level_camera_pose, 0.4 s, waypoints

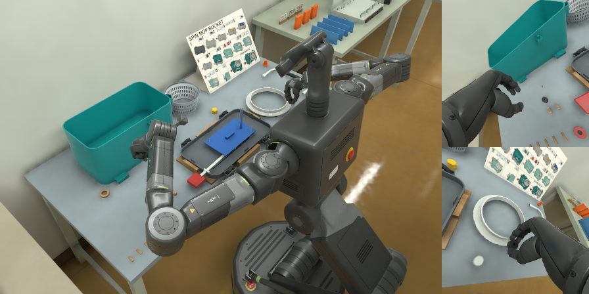R 326 1060 1367, 0 100 0, -47 0 88, 17, tips 15 30 124, 24 62 126, 6 62 125, -10 42 56, -22 42 51. L -237 924 861, 0 100 0, 75 0 -66, 24, tips 15 -27 125, 23 -66 126, 6 -66 126, -10 -40 66, -22 -39 59. Base. Camera 1848, 0 71 71, 100 0 0
R581765592500600500453500588017t500500500i500500500m500500500r500500500l500500500 L441731465500600500575500434024t500500500i500500500m500500500r500500500l500500500 B500500500

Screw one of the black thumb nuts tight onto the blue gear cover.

R562765576500600499460501591002t503521493i499488496m500491496r500502499l501500500 L441731465500600500575500434025m500501500l500501500
